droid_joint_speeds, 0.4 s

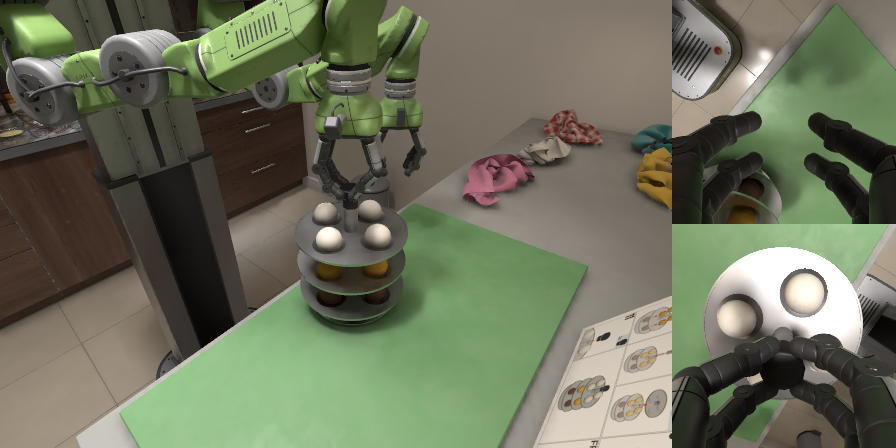R joints -31 16 72 23 57 -145 -120, 519 68 243, 0 0 -100, -88 -48 1, 6, tips 20 -10 143, 18 12 144, -18 12 144, -18 -12 144. L joints 15 -24 80 60 67 -156 -87, 450 296 182, 0 0 -100, 76 65 0, 35, tips 19 26 147, 18 -25 146, -18 -25 147, -18 25 147. Torso joints 827. Base. Camera 852 -306 503, -59 60 -55, 73 68 -3

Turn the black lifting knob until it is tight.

[0.00, 0.01, 0.25, -0.38, -0.19, 0.25, 1.96, 1.00, 0.000, 0.000, 0.000, 0.000, 0.000, 0.000, 0.000, 0.000, 0.000, 0.000, 0.000, 0.000, 0.00, -0.01, 0.03, -0.02, 0.01, -0.02, 0.02, 0.72, 0.000, 0.000, 0.000, 0.000, 0.000, 0.000, 0.000, 0.000, 0.000, 0.000, 0.000, 0.000, -0.006, 0.000, 0.000, 0.000]
